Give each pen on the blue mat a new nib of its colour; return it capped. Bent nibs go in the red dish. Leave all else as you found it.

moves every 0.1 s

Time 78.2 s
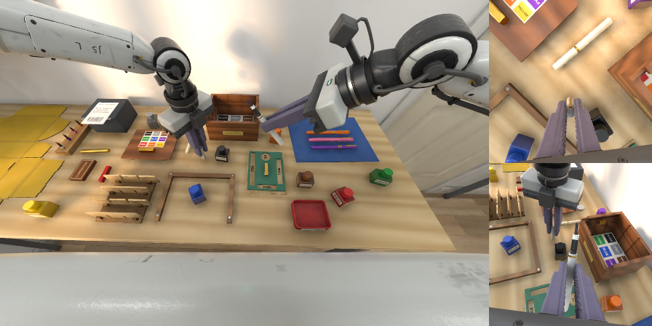C556 R511569327436571530542500591012e621535275 L464603332500600500559500581013e408504294 E500556

hold
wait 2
L500500500500500500513
hold
hold
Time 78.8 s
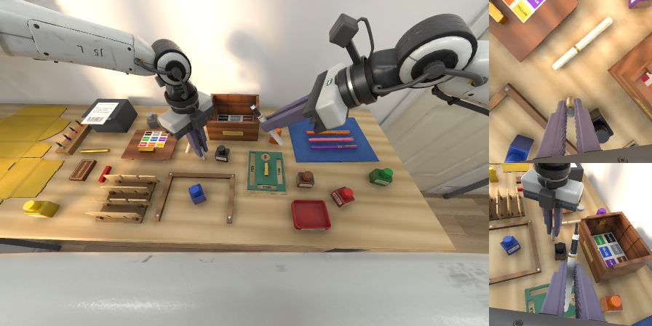C556 R511569327436571530542500591012e621535275 L464603332500600500559500581013e407505294 E500556

hold
hold
hold
L500494500
L500485500
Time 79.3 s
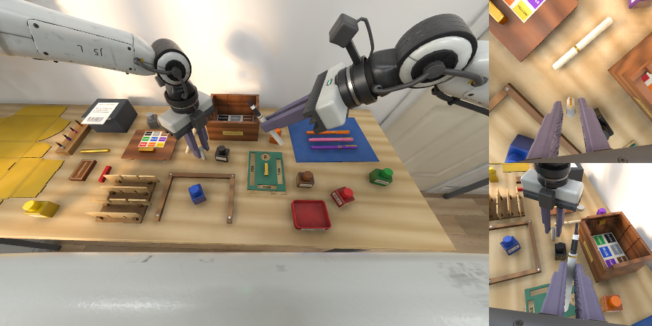C556 R511569327436571530542500591012e621535275 L465602332500600500559500581026e407504294 E500556

L500474500
L500465500
L500457500
L502450501499501498500
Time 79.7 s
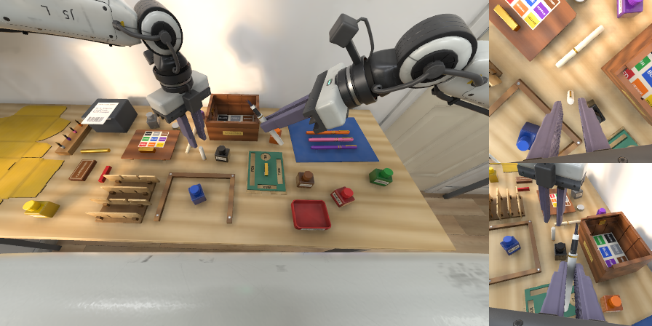C556 R511569327436571530542500591012e621535275 L465588332500600500559500581026e406499290 E500556

L509448502499505493500
L519450502498511486500
L528456503497516479500
L535463504497520474500
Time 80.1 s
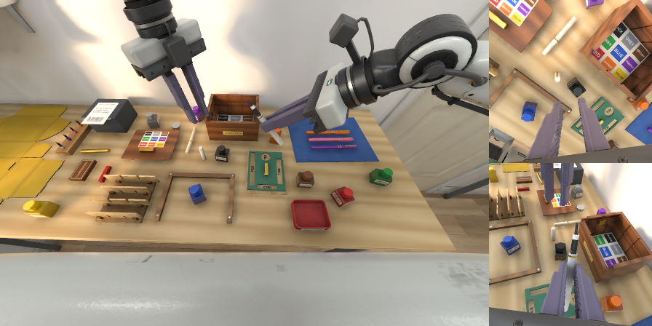C556 R511569327436571530542500591012e621535275 L472566333520598496569489572026e401497287 E500556

L538469504497522472500
L538472503497522471500
L539477502497521472500
L540485499497520474500e515525518
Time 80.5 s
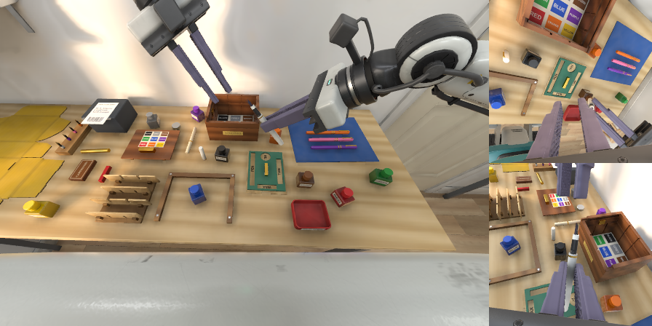C556 R511569327436571530542500591012e621535275 L489553334554582480578460548026e402508293 E500556

L536497496498515481500
L527510493
L520517492500501498500
L515517493
